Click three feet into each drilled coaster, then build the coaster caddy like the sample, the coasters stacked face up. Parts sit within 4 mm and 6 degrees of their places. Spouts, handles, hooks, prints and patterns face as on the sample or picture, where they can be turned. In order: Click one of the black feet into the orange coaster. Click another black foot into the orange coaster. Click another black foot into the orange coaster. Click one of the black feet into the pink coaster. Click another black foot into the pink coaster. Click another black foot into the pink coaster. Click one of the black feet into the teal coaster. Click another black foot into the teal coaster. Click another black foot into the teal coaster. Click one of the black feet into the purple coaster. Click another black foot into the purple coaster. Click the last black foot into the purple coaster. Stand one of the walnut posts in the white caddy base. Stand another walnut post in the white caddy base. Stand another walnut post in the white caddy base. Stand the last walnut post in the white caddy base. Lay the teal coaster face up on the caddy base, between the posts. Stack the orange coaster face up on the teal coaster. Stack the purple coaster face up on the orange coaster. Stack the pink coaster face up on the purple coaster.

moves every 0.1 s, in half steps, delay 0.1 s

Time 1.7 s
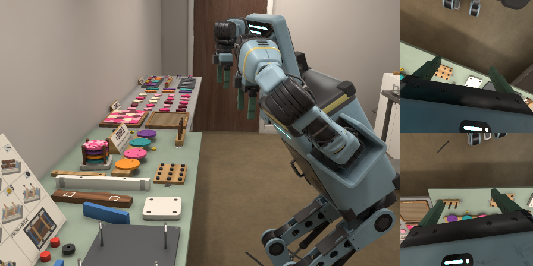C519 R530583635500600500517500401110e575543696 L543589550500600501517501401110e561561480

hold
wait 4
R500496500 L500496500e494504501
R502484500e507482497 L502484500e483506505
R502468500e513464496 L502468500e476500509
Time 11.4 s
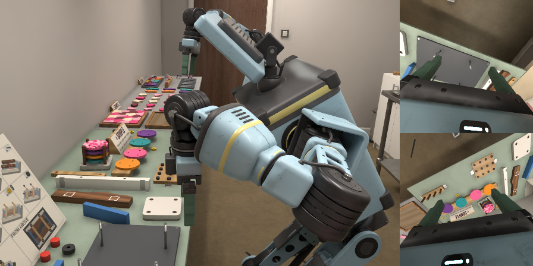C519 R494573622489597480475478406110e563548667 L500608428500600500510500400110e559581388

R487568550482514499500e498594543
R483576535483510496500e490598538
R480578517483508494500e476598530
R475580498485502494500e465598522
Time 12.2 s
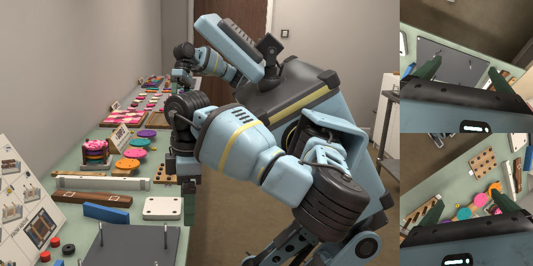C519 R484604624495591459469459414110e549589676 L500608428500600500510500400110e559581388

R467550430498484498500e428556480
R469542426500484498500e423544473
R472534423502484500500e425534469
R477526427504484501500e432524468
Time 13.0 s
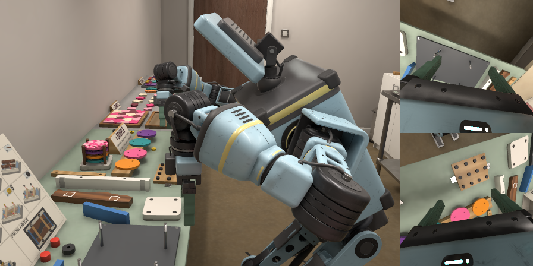C519 R474618595503593463490464407110e521601664 L500608428500600500510500400110e559581388

R495506464505492503500
R496504474502494502500
R498502484502496502500
R499500494
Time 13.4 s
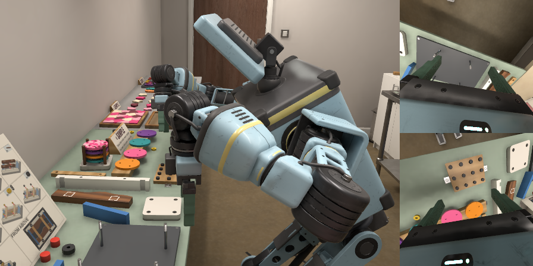C519 R473618589503594466495466406110e516602660 L500608428500600500510500400110e559581388

hold
hold
hold
R499506490502500500460
R497512478506500501460
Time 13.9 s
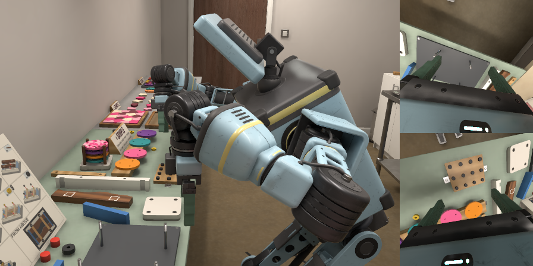C519 R473618589503594466495466406110e515602659 L500608428500600500510500400110e559581388

R496520458514500502460
R493528440520500501460e446500452
R490538423525500502460e436486439
R489544415527500502460e432478427
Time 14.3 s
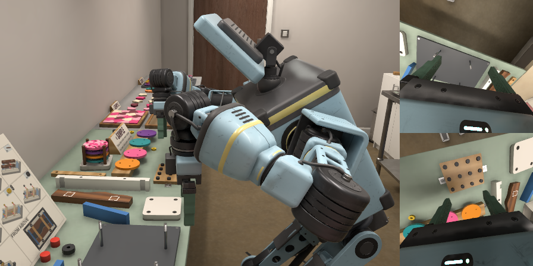C519 R472624579502597477495478403060e504601649 L500608428500600500510500400110e559581388

R491550416527500502472e435484419
R493556426525500504500e446484421
R494558446517500504500e465490443
R495554466510500502500e480502463
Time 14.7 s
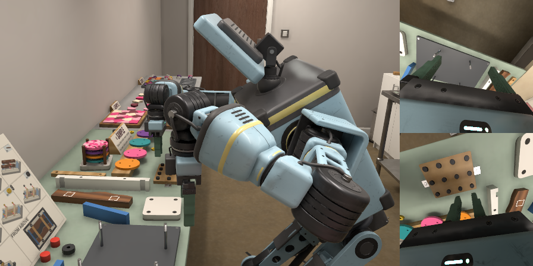C519 R470635562501600496496496400025e492598634 L499608428500600500510500400110e559581388

R498542484
R501528494
R500514500500500500500
hold
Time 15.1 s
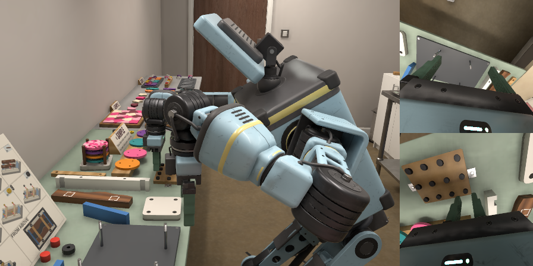C519 R470643558500600500496500400025e492600631 L500608428500600500510500400110e559581388

R500500500
hold
hold
R500508502
R502518502
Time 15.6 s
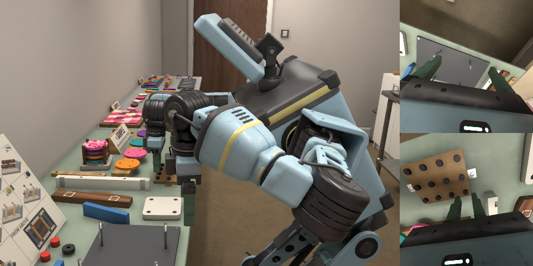C519 R469644559500600500496500400025e492601631 L500608428500600500510500400110e559581388

R502530502
R502538502
R500532502
R500520502
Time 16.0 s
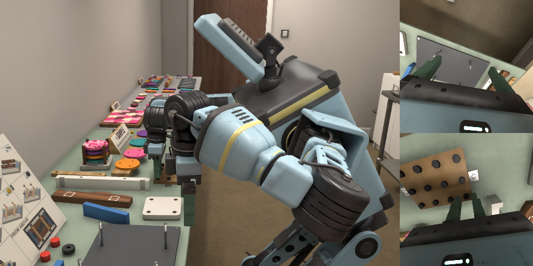C519 R470651559500600500496500400025e493604632 L500608428500600500510500400110e559581388

R500510500
hold
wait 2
R500500500500500500475
hold
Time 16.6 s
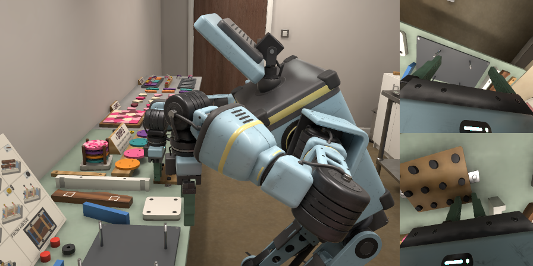C519 R470652559500600500496500400025e493605632 L500608428500600500510500400110e559581388

hold
hold
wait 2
R500488500
R500474502
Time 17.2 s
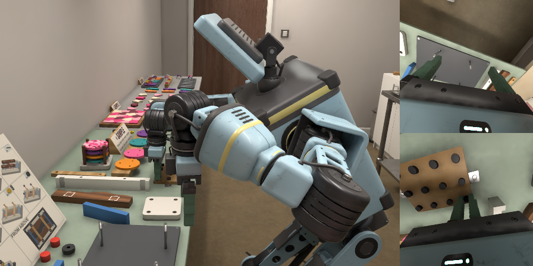C519 R470652559500600500496500400012e493604632 L500608428500600500510500400110e559581388

R492456503
R483442509
R459442522
R435452536e499464506
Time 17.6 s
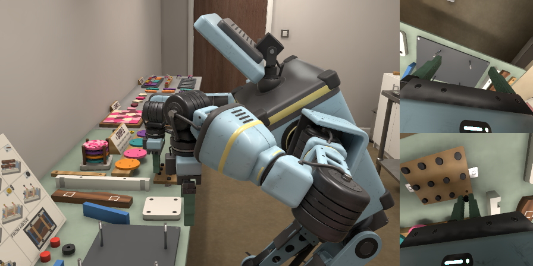C519 R467642560500600500496500400012e492599632 L500608428500600500510500400110e559581388

R420470546
R414486549
R414500549
R414502547
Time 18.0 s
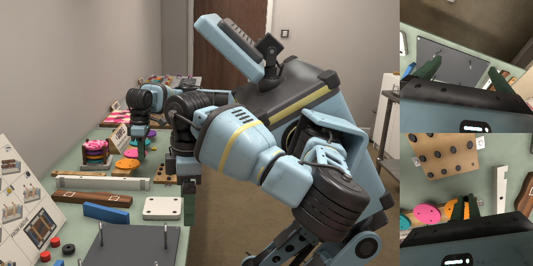C519 R450636570501600499496499400012e492595633 L500608428500600500510500400110e559581388

R425504542
R438508534
R459514522
R476516514
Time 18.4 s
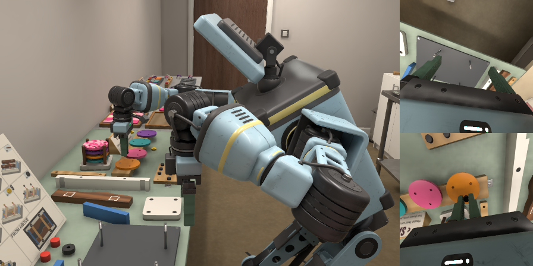C519 R435637578500600499496499400012e490595630 L500608428500600500510500400110e559581388

R491514505
R498510500500502500500
hold
hold
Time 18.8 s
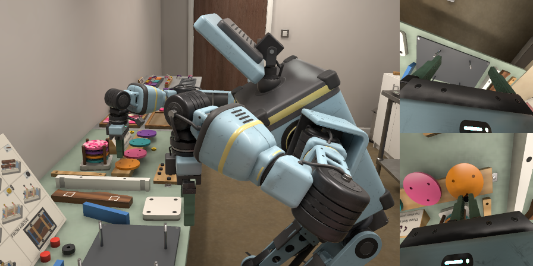C519 R433640580500600500495500400012e490596630 L500608428500600500510500400110e559581388

R500500500
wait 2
R498510500
R496518499
R496520499
R498516500
